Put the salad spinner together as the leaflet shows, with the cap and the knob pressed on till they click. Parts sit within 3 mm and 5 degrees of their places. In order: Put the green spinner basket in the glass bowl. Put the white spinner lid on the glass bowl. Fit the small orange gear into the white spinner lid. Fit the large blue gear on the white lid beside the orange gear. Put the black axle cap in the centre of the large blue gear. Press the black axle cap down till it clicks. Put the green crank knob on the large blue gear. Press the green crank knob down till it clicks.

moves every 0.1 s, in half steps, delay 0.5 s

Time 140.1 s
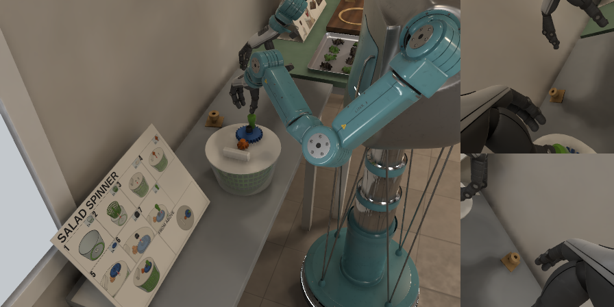C542 R518695580501600500400501507094t515492624i524601626m506601625e577624640 L504698527500600500566500425032t515477624i524430625m506430626e549671446

R497502501
hold
L502530496
Lt501500501
L502528496
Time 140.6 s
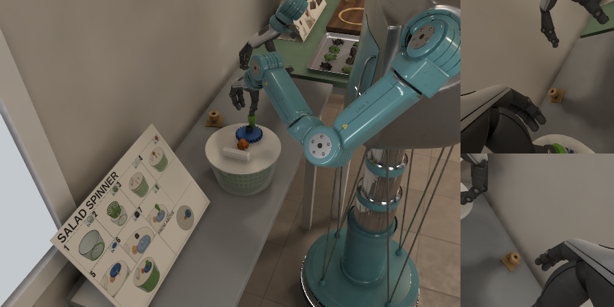C542 R518695580500600500400500507094t515492624i524601626m506601625e577624640 L504700527500600500565500424032t515476624i524430625m506430626e550672446

L500516496t501500502
L499502497
L498480499
L500458500t500503500i500498500m500498499
L505438496t500508499i500492500m500492499
L510434490t500512499i500488500m500488500
L520444477
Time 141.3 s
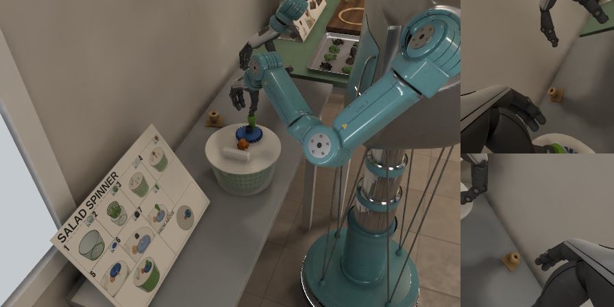C542 R518695580500600500400500507094t515492624i524601626m506601625e577624640 L504700527501600500565499424031t515476624i524430625m506430626e549672446

L531458465
L528472465
L520482477
L510492490
hold
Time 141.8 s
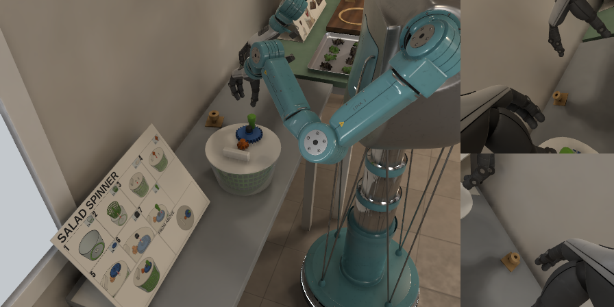C542 R518695580500600500400500507094t515492624i524601626m506601625e577624640 L505689526500600500566500424045t515483625i524423625m506423625e546669446

hold
hold
hold
hold
hold
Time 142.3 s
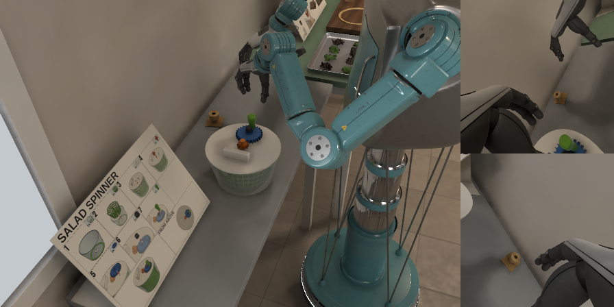C542 R518695580501600500400500507094t515492624i524601626m506601625e577624640 L511682519500600500566500424056t515488624i524418625m506418625e547668441

hold
hold
hold
hold
hold
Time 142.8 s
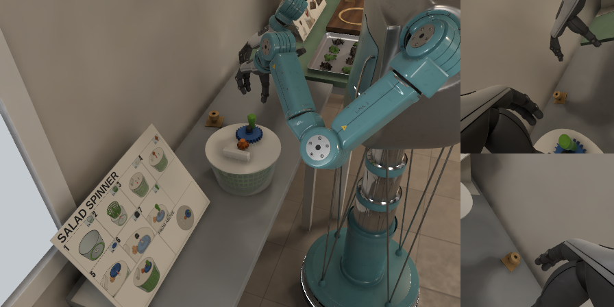C542 R518695580501600500400501507094t515492624i524601626m506601625e577624640 L511682519500600500566500424056t515489624i524418625m506418625e547668441

hold
hold
hold
hold
hold
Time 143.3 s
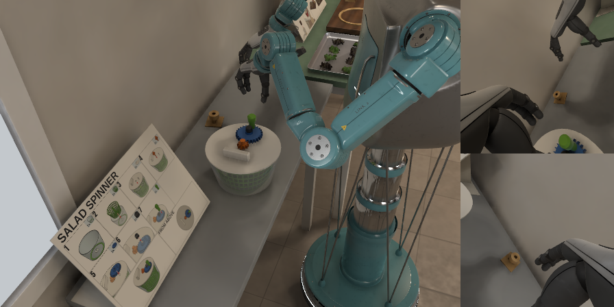C542 R518695580501600500400501507094t515492624i524601626m506601625e577624640 L511682519500600500566500424056t515489624i524418625m506418625e547668441

done
